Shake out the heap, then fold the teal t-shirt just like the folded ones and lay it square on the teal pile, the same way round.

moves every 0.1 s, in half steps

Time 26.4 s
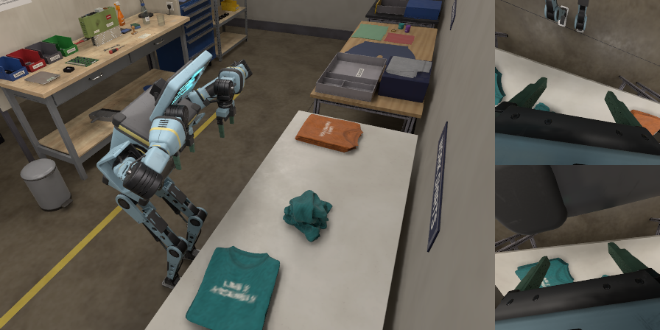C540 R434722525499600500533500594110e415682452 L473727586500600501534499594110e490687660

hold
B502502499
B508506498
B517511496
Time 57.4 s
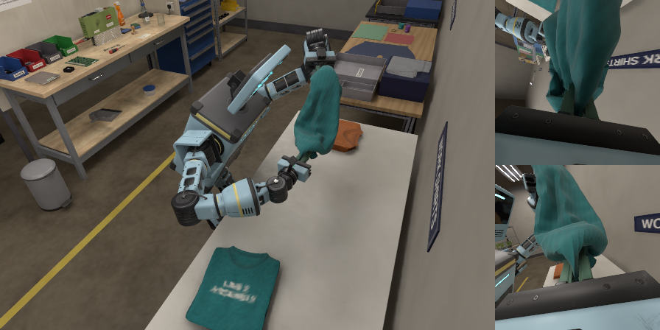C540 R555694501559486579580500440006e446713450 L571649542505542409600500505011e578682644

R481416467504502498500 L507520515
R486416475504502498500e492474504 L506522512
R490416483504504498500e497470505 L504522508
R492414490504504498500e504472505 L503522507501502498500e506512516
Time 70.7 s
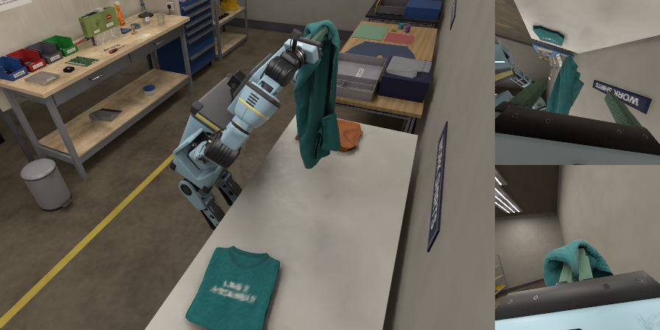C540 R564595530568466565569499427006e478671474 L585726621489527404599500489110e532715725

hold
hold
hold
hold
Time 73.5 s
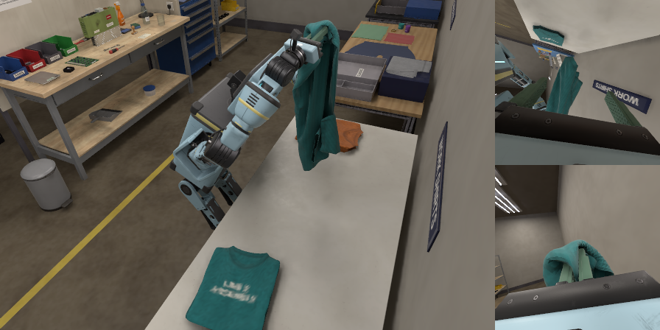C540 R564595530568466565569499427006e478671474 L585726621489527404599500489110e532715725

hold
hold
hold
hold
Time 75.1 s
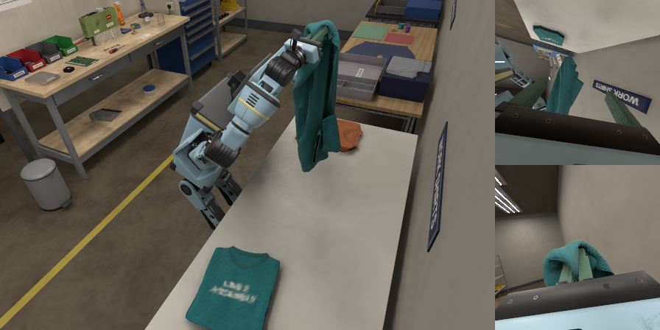C540 R564595530568466565569499427006e478671474 L585726621489527404599500489110e532715725

hold
hold
hold
hold
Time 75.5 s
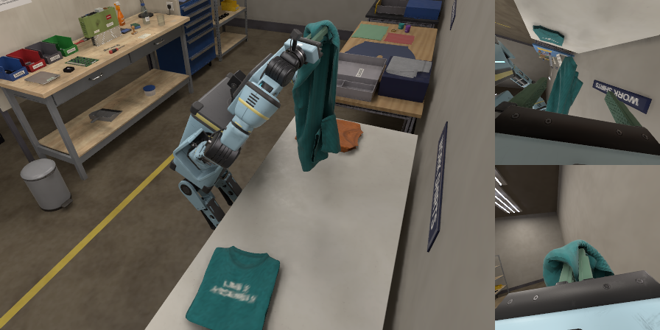C540 R564595530568466565569499427006e478671474 L585726621489527404599500489110e532715725

hold
hold
hold
hold
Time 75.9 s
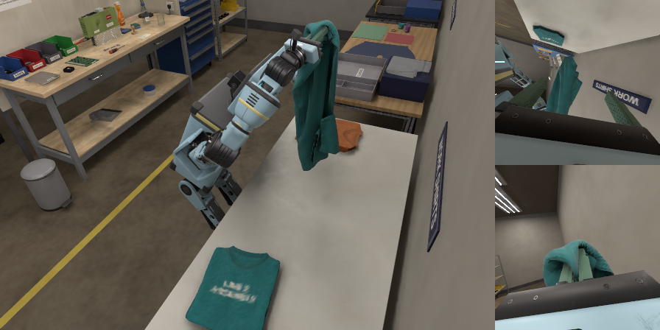C540 R564595530568466565569499427006e478671474 L585726621489527404599500489110e532715725

hold
hold
hold
hold
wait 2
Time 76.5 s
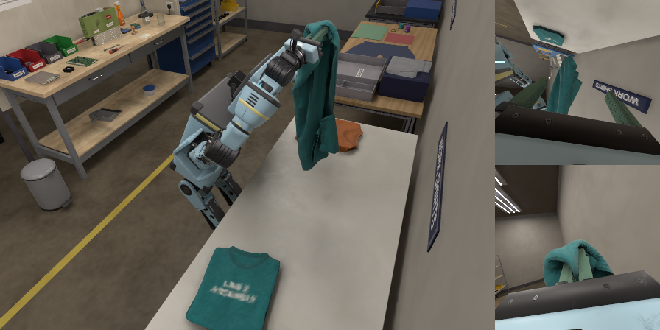C540 R564595530568466565569499427006e478671474 L585726621489527404599500489110e532715725

hold
hold
hold
hold
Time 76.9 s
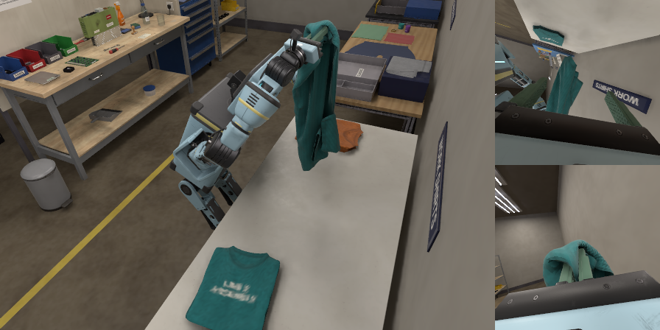C540 R564595530568466565569499427006e478671474 L585726621489527404599500489110e532715725

hold
hold
hold
hold
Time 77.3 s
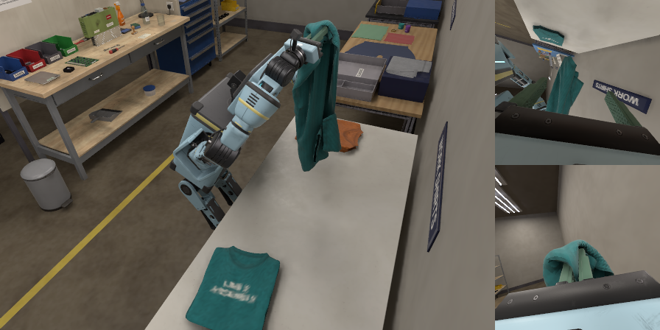C540 R564595530568466565569499427006e478671474 L585726621489527404599500489110e532715725

hold
hold
hold
hold
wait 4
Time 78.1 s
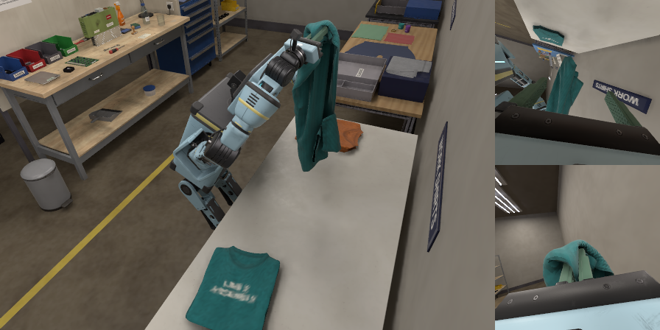C540 R564595530568466565569499427006e478671474 L585726621489527404599500489110e532715725

hold
hold
hold
hold
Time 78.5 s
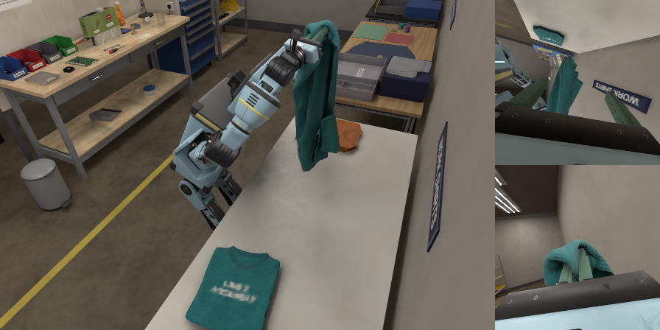C540 R564595530568466565569499427006e478671474 L585726621489527404599500489110e532715725

hold
hold
hold
hold
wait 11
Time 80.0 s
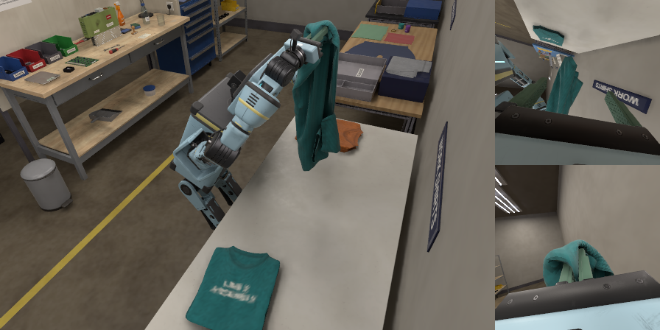C540 R564595530568466565569499427006e478671474 L585726621489527404599500489110e532715725

hold
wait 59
L508504499501498498500
L521510495502494494497
L538518487503490492500
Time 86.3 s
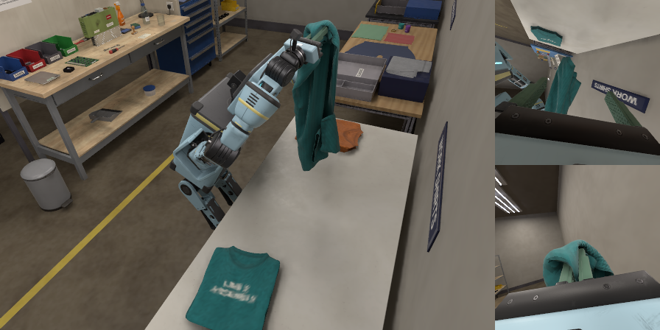C540 R564595530568466565569499427006e478670474 L587727621492528404600498491109e533716724

L555524480505486489495
L570530476506482485500
L582532474505478482497
L584530473504478481500
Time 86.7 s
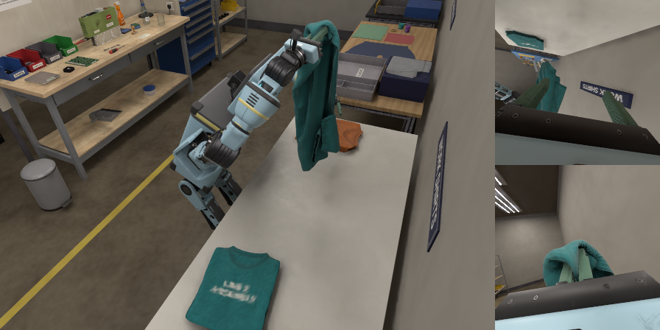C540 R564595530568466565569499427006e478670474 L602733616507532405599488503101e542718721

L585524472502478480496
L585522469502476477500
L584518466500478476497
L581512464498480474500
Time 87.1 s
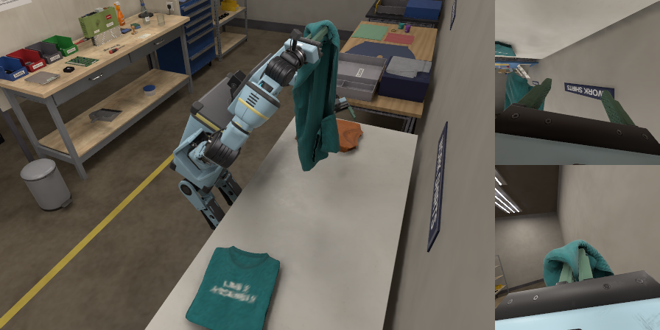C540 R564595530568466565569499427006e478670474 L618738610525531408595473517094e552723715

L577508463497480473496
L569504460495482472500
L563500459493484471497
L555496456492486470500
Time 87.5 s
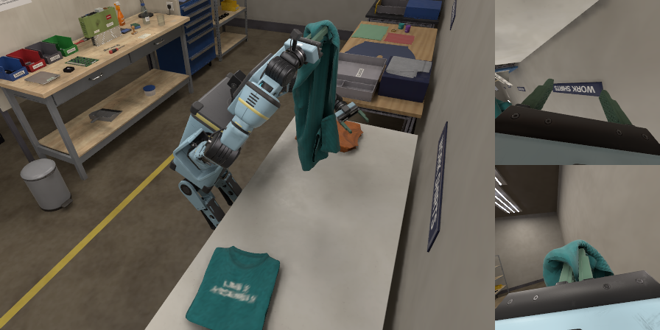C540 R564595530568466565569499427006e478670474 L636739600544519412583453531087e561729707

L546492454490488469497
L538488453490490469500
L527484451489494470496
L517482451486498471500
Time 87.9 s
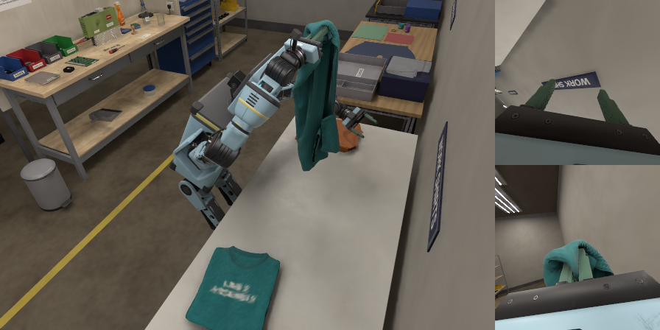C540 R564595530568466565569499427006e478670474 L644736589551501414568438540080e569735698

L509486452488498472497
L500486454488500472500e502606438
L496480453485502473497e489632417
L490488454485504473500e477642396
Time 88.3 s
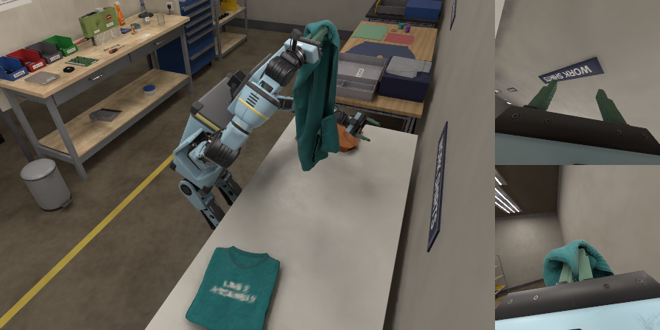C540 R564595530568466565569499427006e478670474 L644733578549482415554429546074e570758684

L483486451485506473497e469624383
L473486452484508474500
L464484450482510473497
L457488450483510471500
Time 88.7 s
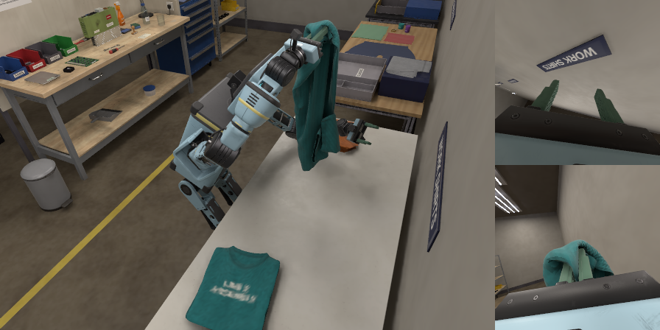C540 R564595530568466565569499427006e478670474 L638729567538463415542425551068e563780658

L452490450485512473497
L448492452484514474500
L443494456486516475500e473516430
L435498457486518475500e477510442
